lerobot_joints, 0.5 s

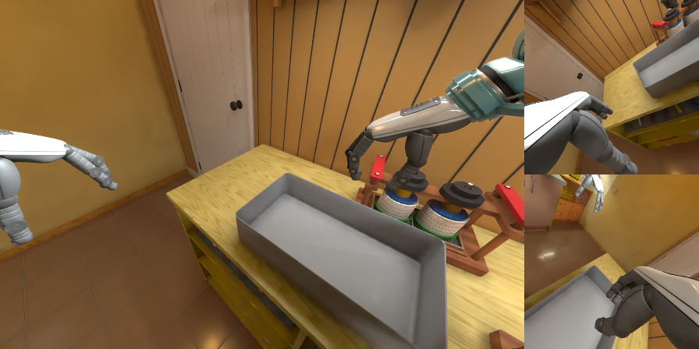R joints 114 73 -65 124 110 -82 10, 400 -243 304, 0 0 -100, 67 74 0, 40, tips 15 19 124, 21 74 126, 4 74 126. L joints 147 73 -99 130 103 -76 34, 403 240 303, 1 0 -100, -89 45 -1, 94, tips 15 8 124, 21 -101 126, 4 -101 126. Torso joints 239. Base. Head -8 36. Camera 183 -12 489, 80 -11 -59, -14 -99 0
{"right_j1.pos": 114.1, "right_j2.pos": 72.9, "right_j3.pos": -64.7, "right_j4.pos": 123.6, "right_j5.pos": 110.5, "right_j6.pos": -81.8, "right_j7.pos": 9.5, "right_grip.pos": 41, "right_thumb_x.pos": 15.2, "right_thumb_y.pos": 19.2, "right_thumb_z.pos": 124.5, "right_index_x.pos": 21.1, "right_index_y.pos": 74.0, "right_index_z.pos": 125.6, "right_middle_x.pos": 3.7, "right_middle_y.pos": 73.8, "right_middle_z.pos": 125.8, "left_j1.pos": 147.1, "left_j2.pos": 72.6, "left_j3.pos": -98.9, "left_j4.pos": 130.3, "left_j5.pos": 102.9, "left_j6.pos": -76.4, "left_j7.pos": 34.4, "left_grip.pos": 98, "left_thumb_x.pos": 14.9, "left_thumb_y.pos": 7.7, "left_thumb_z.pos": 124.3, "left_index_x.pos": 21.3, "left_index_y.pos": -101.0, "left_index_z.pos": 125.8, "left_middle_x.pos": 3.8, "left_middle_y.pos": -101.1, "left_middle_z.pos": 125.7, "t1.pos": 239.1, "forward.pos": 0.0, "left.pos": 0.0, "turn_left.pos": 0.0, "pan.pos": -8.0, "tilt.pos": 35.9}

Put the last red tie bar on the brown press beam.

{"done": true}
